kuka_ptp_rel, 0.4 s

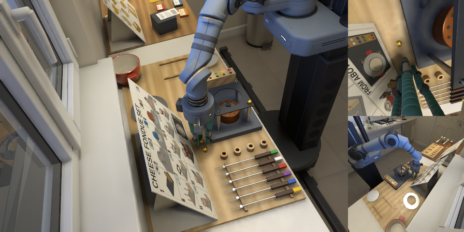R joints 7 -51 63 72 -14 52 95, 546 303 833, 0 0 -100, -90 -43 0, 28. Torso joints 793. Base. Camera 694 929 1662, -7 -68 -73, -96 24 -13

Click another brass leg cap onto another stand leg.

PTP_REL {A1 -0.10, A2 0.11, A3 0.92, A4 -0.28, A5 0.22, A6 -0.75, A7 0.22}
